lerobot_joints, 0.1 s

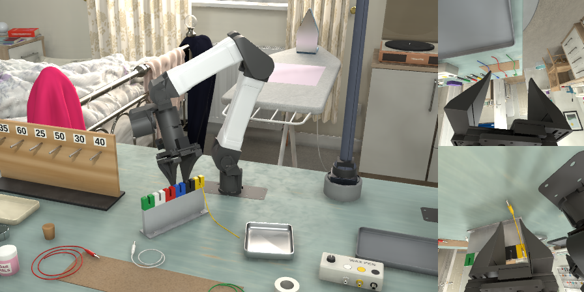R joints -64 -18 136 75 66 -116, 155 -418 53, 29 36 -89, -76 65 2, 33. L joints 1 -36 139 37 88 -24, 305 305 107, 64 -6 -77, 36 90 23, 75. Camera 1220 -42 641, -89 -22 -39, -25 97 0
{"right_j1.pos": -64.3, "right_j2.pos": -18.3, "right_j3.pos": 135.7, "right_j4.pos": 75.2, "right_j5.pos": 65.7, "right_j6.pos": -115.9, "right_grip.pos": 44, "left_j1.pos": 1.3, "left_j2.pos": -35.6, "left_j3.pos": 139.2, "left_j4.pos": 36.6, "left_j5.pos": 87.6, "left_j6.pos": -24.0, "left_grip.pos": 100}

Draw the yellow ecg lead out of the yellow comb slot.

{"right_j1.pos": -65.5, "right_j2.pos": -18.1, "right_j3.pos": 139.8, "right_j4.pos": 70.4, "right_j5.pos": 65.6, "right_j6.pos": -113.8, "right_grip.pos": 37, "left_j1.pos": 1.3, "left_j2.pos": -35.6, "left_j3.pos": 139.2, "left_j4.pos": 36.6, "left_j5.pos": 87.6, "left_j6.pos": -24.0, "left_grip.pos": 100}
